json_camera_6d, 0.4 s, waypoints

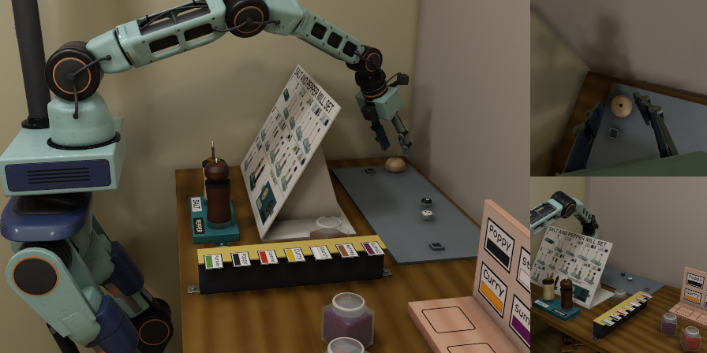R 344 -82 1637, 39 70 59, 62 27 -74, 65. Base. Camera 599, -1 -93 -36
{"arm": {"position": [0.344, -0.082, 1.637], "rotation": [0.677, -0.656, 0.332, 0.622, 0.270, -0.735], "gripper": 0.065}, "base": [0.000, 0.000, 0.000]}

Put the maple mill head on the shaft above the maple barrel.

{"arm": {"position": [0.343, -0.039, 1.652], "rotation": [0.678, -0.656, 0.333, 0.622, 0.270, -0.735], "gripper": 0.065}, "base": [0.000, 0.000, 0.000]}
